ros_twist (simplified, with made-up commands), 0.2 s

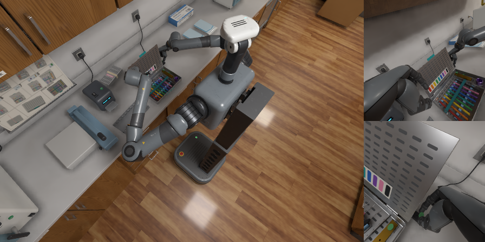R 651 -187 55, -15 21 -97, 97 22 -10, 0, tips 16 34 124, 24 57 125, 6 44 70, -13 40 63. L 495 140 253, -2 -27 -96, -93 35 -8, 11, tips 17 -27 123, 25 -65 125, 6 -44 75, -13 -40 67. Base. Camera -122 539 1121, 26 -36 -90, -76 -65 4

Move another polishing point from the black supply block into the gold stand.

right_twist: {linear: {x: -0.132, y: -0.086, z: 0.090}, angular: {x: -0.03, y: -0.08, z: 0.59}}
right_gripper: {position: 0.000}
right_thumb: {thumb_x: 0.000, thumb_y: 0.000, thumb_z: 0.000}
right_index: {index_x: 0.000, index_y: 0.000, index_z: 0.000}
right_middle: {middle_x: 0.000, middle_y: 0.000, middle_z: 0.000}
right_ring: {ring_x: 0.000, ring_y: 0.000, ring_z: 0.000}
left_twist: {linear: {x: 0.000, y: 0.000, z: 0.000}, angular: {x: 0.00, y: 0.00, z: 0.00}}
left_gripper: {position: 0.010}
left_thumb: {thumb_x: 0.000, thumb_y: 0.000, thumb_z: 0.000}
left_index: {index_x: 0.000, index_y: 0.000, index_z: 0.000}
left_middle: {middle_x: 0.000, middle_y: 0.000, middle_z: 0.000}
left_ring: {ring_x: 0.000, ring_y: 0.000, ring_z: 0.000}
cmd_vel: {linear: {x: 0.000, y: 0.000}, angular: {z: 0.00}}
